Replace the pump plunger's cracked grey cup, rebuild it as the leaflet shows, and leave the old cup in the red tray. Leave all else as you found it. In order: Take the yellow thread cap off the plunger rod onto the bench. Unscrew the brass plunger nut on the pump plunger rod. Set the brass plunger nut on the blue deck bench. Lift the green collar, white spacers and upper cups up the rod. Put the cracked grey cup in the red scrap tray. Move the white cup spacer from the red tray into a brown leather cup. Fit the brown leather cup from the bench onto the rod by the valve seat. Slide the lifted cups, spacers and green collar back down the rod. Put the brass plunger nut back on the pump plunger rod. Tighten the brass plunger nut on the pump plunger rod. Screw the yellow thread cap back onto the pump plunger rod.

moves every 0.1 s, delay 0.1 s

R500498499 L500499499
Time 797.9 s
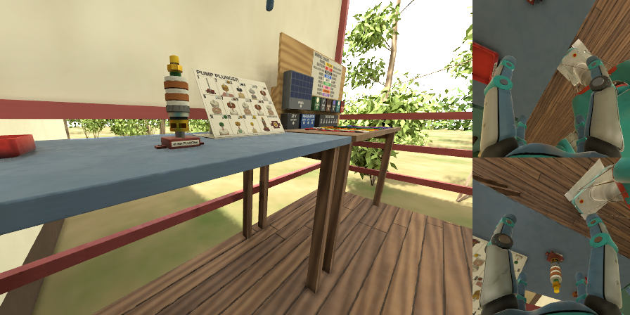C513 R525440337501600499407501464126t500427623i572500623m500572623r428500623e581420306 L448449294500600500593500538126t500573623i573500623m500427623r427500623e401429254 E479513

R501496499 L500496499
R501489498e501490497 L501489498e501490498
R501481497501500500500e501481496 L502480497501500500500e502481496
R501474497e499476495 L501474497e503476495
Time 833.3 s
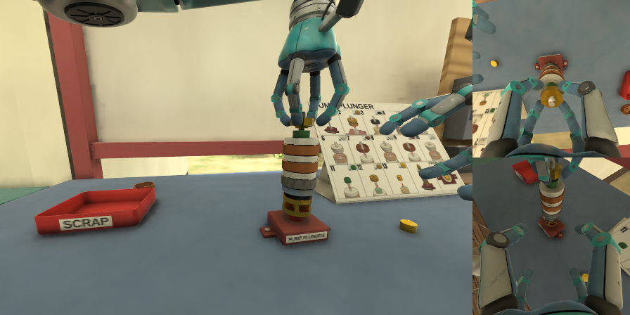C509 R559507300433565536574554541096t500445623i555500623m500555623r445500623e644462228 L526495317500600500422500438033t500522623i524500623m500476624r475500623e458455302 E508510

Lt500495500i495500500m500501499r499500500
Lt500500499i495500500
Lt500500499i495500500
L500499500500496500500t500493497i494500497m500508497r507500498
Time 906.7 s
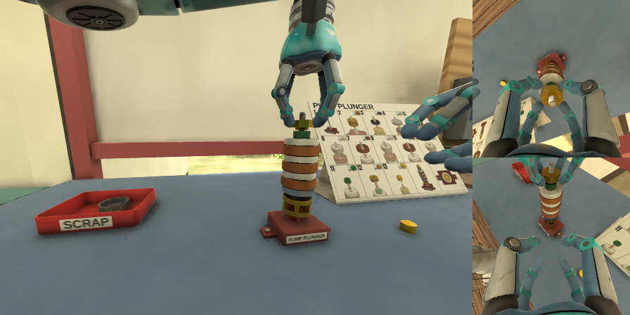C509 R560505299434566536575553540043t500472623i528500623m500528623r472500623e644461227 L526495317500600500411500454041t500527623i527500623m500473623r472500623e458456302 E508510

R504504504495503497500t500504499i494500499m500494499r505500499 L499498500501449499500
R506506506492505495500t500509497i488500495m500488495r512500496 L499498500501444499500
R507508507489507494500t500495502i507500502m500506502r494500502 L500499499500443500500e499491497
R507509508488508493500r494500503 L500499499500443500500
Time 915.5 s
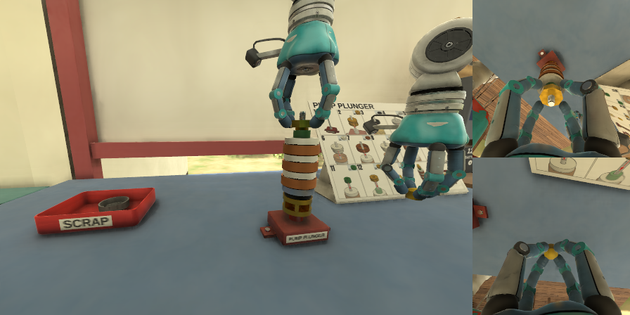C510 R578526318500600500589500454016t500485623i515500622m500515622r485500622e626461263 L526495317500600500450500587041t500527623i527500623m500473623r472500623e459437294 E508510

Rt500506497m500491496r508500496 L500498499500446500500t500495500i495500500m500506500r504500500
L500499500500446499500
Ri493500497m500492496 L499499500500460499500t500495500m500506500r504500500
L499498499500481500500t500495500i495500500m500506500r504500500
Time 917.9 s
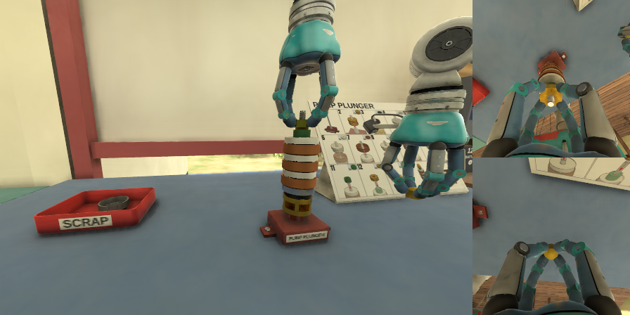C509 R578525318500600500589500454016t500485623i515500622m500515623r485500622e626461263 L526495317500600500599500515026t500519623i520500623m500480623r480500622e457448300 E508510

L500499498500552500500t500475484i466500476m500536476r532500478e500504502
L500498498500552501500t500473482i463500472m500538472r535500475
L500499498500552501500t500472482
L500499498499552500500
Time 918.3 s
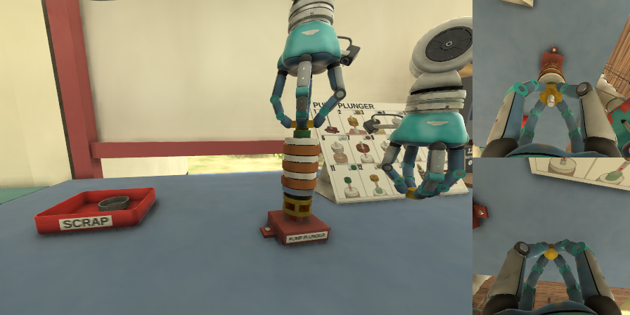C509 R578526318500600500589500454016t500485623i515500622m500515623r485500622e626461263 L526496317500600500581500442026t500519623i520500623m500479623r480500622e457450301 E508510

L500498498499553500500
L500499498500553501500
L500499498500553501500
L500499498500545500500
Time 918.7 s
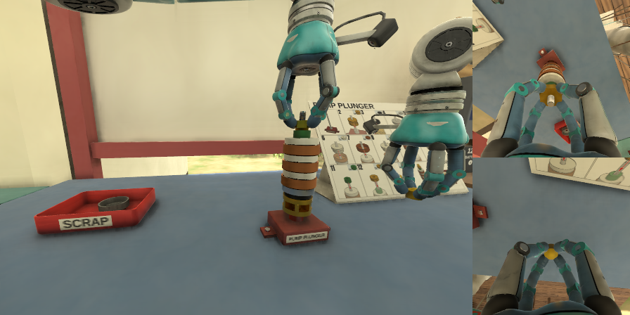C509 R578526318500600500589500454016t500485623i515500622m500515623r485500622e626461263 L526496317500600500517500401026t500519623i520500622m500479623r480500622e457453301 E508510

L500499498500533500500
L500498498500527500500
L500498498500525501500
L500499498500520500500
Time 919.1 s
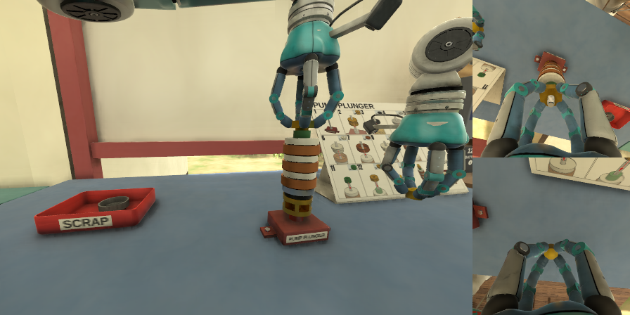C510 R578526318500600500589500454016t500485623i515500622m500515623r485500622e626461263 L526496317500600500469500405026t500519623i520500622m500479623r480500622e457454302 E508510

L500498498500514500500
L500498498500510500500
Ri492499496m499492497 L501498498500509500500
L500498498500508500500
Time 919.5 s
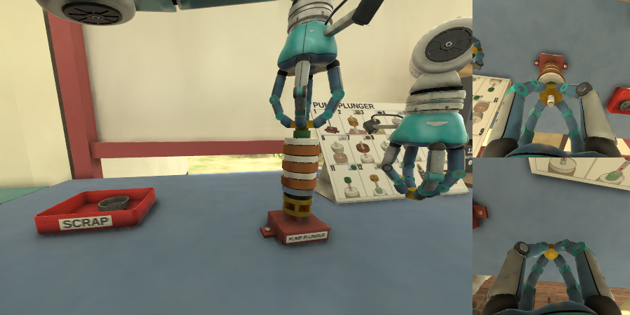C510 R578526318500600500589500454016t500485623i515500622m500515623r485500622e626461263 L526496317500600500452500412026t500519623i520500622m500479623r480500622e457455302 E508510

L500498498500508500500
L501498498500509500500
L500498498500509500500
L500498498500509500500
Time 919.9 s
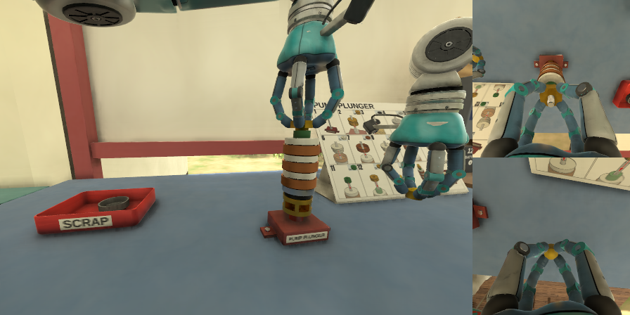C510 R578526318500600500589500454016t500485623i515500622m500515623r485500623e626461263 L526496317501600500441500419026t500519623i520500622m500479623r480500622e457455302 E508510

L501498498500509501500
L501498498500508500500
Rt500505498i493499497m499492497 L500498498500508500500
Rm499492497 L500498498500513500500
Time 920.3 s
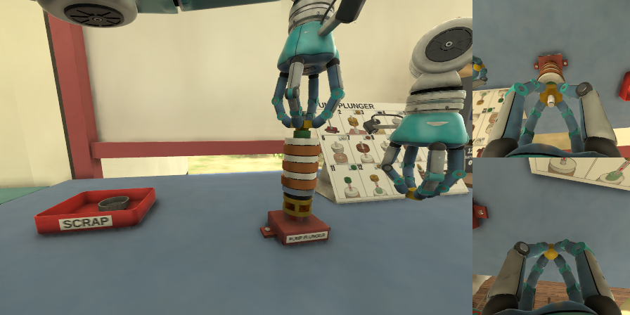C510 R578526318500600500589500454016t500485623i515500622m500515623r485500623e626461263 L526496317500600500432500427026t500519623i520500622m500479623r480500622e457455302 E508510

Rm499492497 L501498498500519500500
Rm499493496r506499497 L501498498500523500500
Ri494499497m499494497 L500498499500498500500
Rm499494497
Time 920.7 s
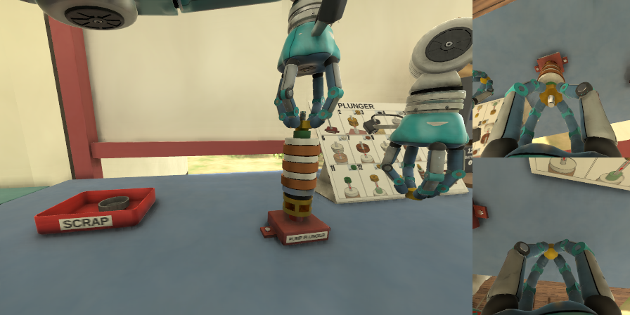C509 R578526318500600500589500454016t500485623i515500622m500515623r485500623e626461264 L526496317500600500419500441027t500519623i520500622m500479623r479500622e458456302 E508510

Rm499494497r506499497
Rm499493497 Li464500473r536500473
Rm499493497
Ri493499497m499493497r507499497 Lt500476486i468500479m500535478r532500479
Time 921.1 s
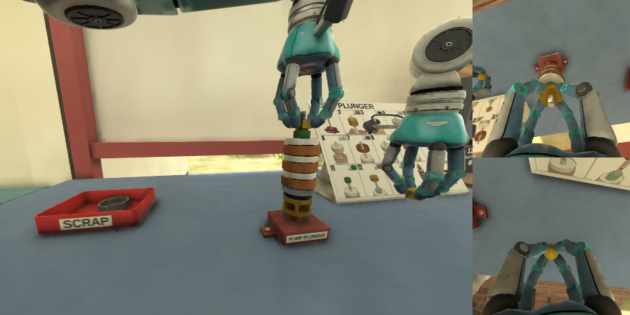C509 R578526318500600500589500454017t500485623i515500622m500515623r484500622e626461264 L526496317500600500425500434027t500519623i520500622m500479623r479500622e458455302 E508510

Rt500505497m499493497r507499497 Lt500489495i485500493m500516493r515500493
Rm499493497r507499497 Lt500501500i500500501m500500501r500500501
Rm499492496r507499497 Lt500502500i502500500m500499500r499500500
Rt500507497i491499495m498490495r509499496 Lt500503500i502500500m500498500r498500500
Rt500508496i489499494m498488494r511499495 L500495499t500503499i503500499m500497499r497500499
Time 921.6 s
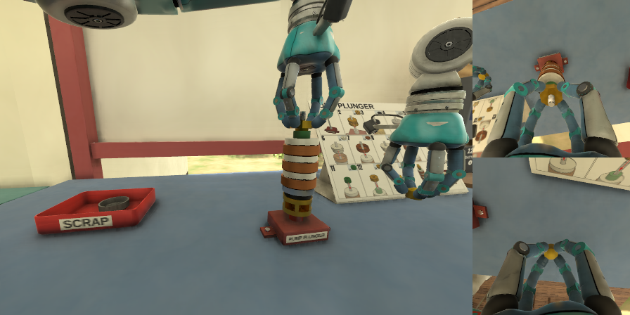C509 R578526318500600500589500454016t500485622i515500622m500515623r485500622e626461264 L526495317500600500425500434032t500522623i522500623m500477624r477500623e458455302 E508510

R500498499i488499494m498488494r511499495 L500489499t500508500i508500500m500491499r491500500
R498492499500502500500m498488495r511499495 L500477499i508500500m500492499r492500500
R495483499500506500500t500508496m498488494 L500468498m500495499r495500500
R491471499500511500500m498488494 L495469496m500498500
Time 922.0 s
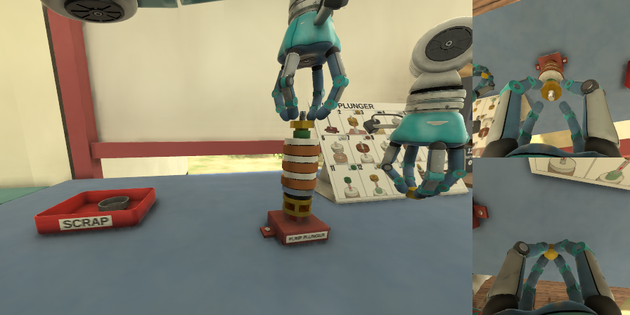C509 R578524318500600500588500452016t500485622i514500621m500515623r485500622e625460264 L526489317500600500425500434046t500529623i529500623m500470623r470500623e459451300 E508510

R487460499500515500500i489499494m498488494 L486476494i501500500e487483498
R484453499500518500500i489499494m498488494 L472485490501500500500e470482503
R483451498500519500500i489499494m498488494 L460492485
R480454498500519500500m498488494 L452497481
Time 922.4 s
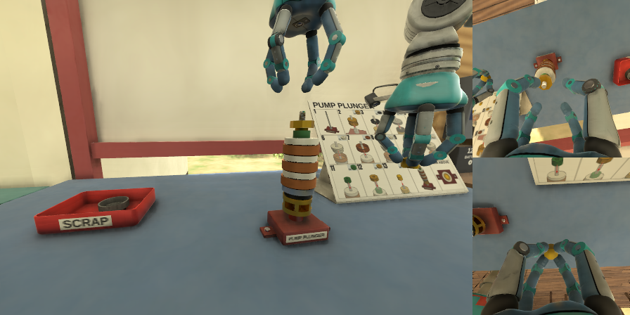C509 R572507318500600500574500433016t500485622i514500621m500515623r485500622e621451265 L518480314500600501425501434048t500530623i531500623m500469623r469500623e447445301 E508510

R477460499500520500500m498488494 L449497481499500500500
R472467499500520500500m498488494 L448497481
R468473498500519500500m498488494r511499494 L448497480
R463480498500519500500m498488494r511499494 L449497480
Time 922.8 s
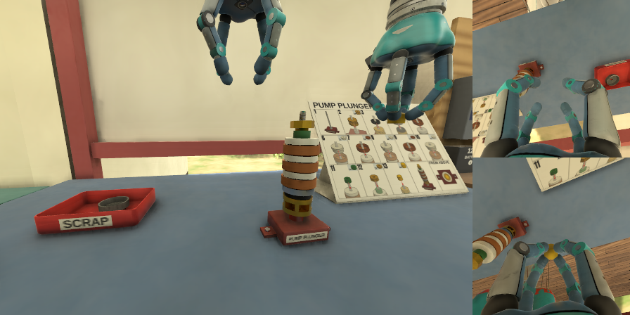C509 R560490317500600500549500413016t500485622i514500621m500515623r485500622e613444268 L493480305500600501425501434048t500530623i531500623m500469623r469500623e424445303 E508510

R458486499500520500500m498488494r512499494e470485513 L449497480e450499490
R454493499500520500500i489499495m498488494r512499495e467487514 L450498481e451499486
R451498499500519500500m498488494r512499495e465491514 L453497482499500500500e455501484
R456502499500517500500i489499494m498488494r512499494 L464498486
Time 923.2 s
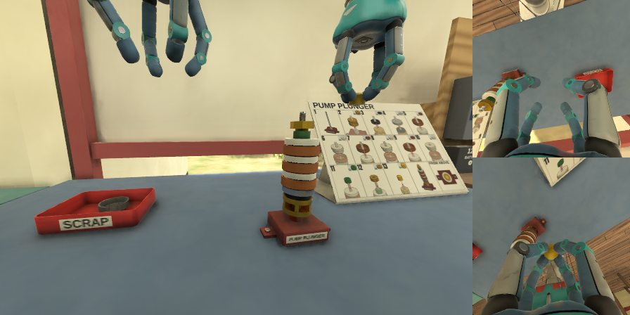C509 R543487317500600500525500403016t500485622i514500621m500515623r485500622e599439274 L474480297500600501425501434048t500530623i531500623m500469623r469500623e403445297 E508510

R463502499500514501500i489499494m498488494r511499494 L477498491
R474501499501510501500i489499494m498488494r511499494 L489498495
R483500499501507500500i489499495m498489495r511499495
R491499499i489499495m498489494r511499495
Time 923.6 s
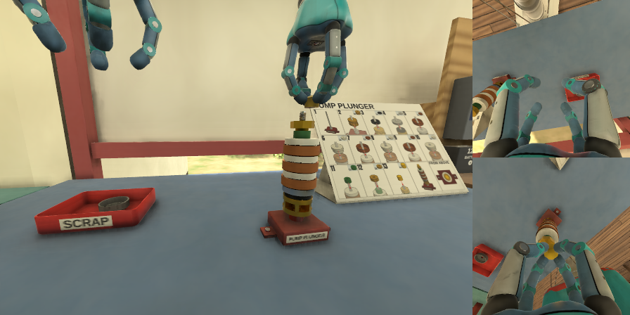C509 R528488317500600500505500400016t500485622i514500621m500515623r485500622e589438278 L466479294500600500425500434048t500530623i531500623m500469623r469500623e397446294 E508510

R497499499500501500500i489499495m498488494r511499495
Rm498489494r511499494
Ri490499495m498489495r511499495
Ri490499495m498489495r511499495
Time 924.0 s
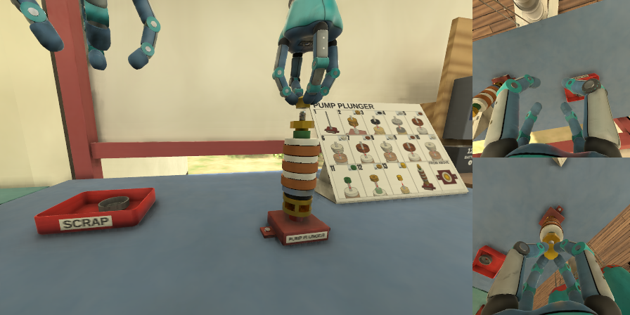C509 R527488317500600500504500400016t500485622i514500622m500515622r485500622e588437278 L466479294500600500425500434048t500530623i531500623m500469623r469500623e397446294 E508510

R500500499i490499495m498489495r511499495
R500502499i490499495m498489495r511499495
R500503499i490499495m498489495r511499495
R501504499i490499495m498489495r511499495
